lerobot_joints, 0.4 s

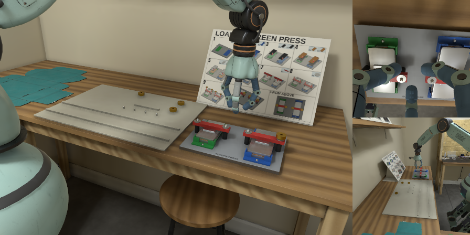R joints 34 46 77 5 52 79, 487 -342 106, 0 -1 -100, -44 -90 0, 33, tips 0 -25 147, 21 12 146, -21 13 146. Torso joints 289. Base. Camera -289 -496 424, 83 37 -42, 42 -91 3
{"j1.pos": 34.2, "j2.pos": 45.6, "j3.pos": 76.8, "j4.pos": 4.7, "j5.pos": 51.6, "j6.pos": 79.2, "grip.pos": 23, "thumb_x.pos": 0.0, "thumb_y.pos": -24.6, "thumb_z.pos": 146.8, "index_x.pos": 21.1, "index_y.pos": 12.1, "index_z.pos": 146.3, "middle_x.pos": -21.0, "middle_y.pos": 12.9, "middle_z.pos": 146.2, "t1.pos": 289.4, "forward.pos": 0.0, "left.pos": 0.0, "turn_left.pos": 0.0}

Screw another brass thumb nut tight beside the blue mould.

{"j1.pos": 25.1, "j2.pos": 42.0, "j3.pos": 82.9, "j4.pos": 3.9, "j5.pos": 48.7, "j6.pos": 58.1, "grip.pos": 23, "thumb_x.pos": 0.0, "thumb_y.pos": -24.6, "thumb_z.pos": 146.8, "index_x.pos": 21.3, "index_y.pos": 12.0, "index_z.pos": 146.1, "middle_x.pos": -20.6, "middle_y.pos": 13.4, "middle_z.pos": 146.1, "t1.pos": 289.4, "forward.pos": 0.1, "left.pos": 0.0, "turn_left.pos": 0.0}
